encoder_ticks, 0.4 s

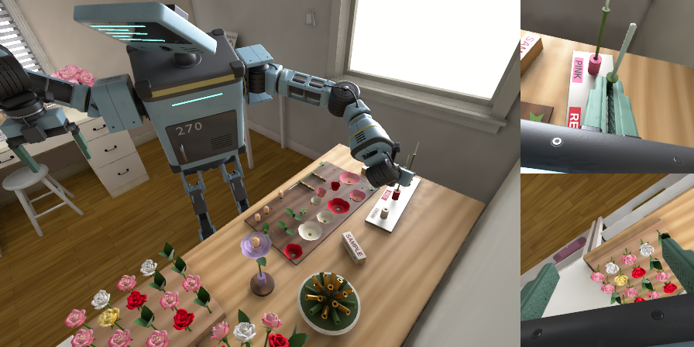R joints 25 122 17 119 129 -93 33, 320 -383 432, 0 0 -100, 0 100 0, 110. L joints 96 49 -102 63 44 -105 -52, 498 607 144, -29 82 -50, 94 34 0, 4. Torso joints 465. Base. Camera 1011 -84 780, -74 23 -63, 37 93 -9
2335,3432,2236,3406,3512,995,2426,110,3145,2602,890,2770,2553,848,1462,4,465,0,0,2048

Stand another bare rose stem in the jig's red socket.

2336,3433,2236,3406,3512,994,2426,110,3147,2591,863,2755,2570,866,1474,0,464,0,0,2048
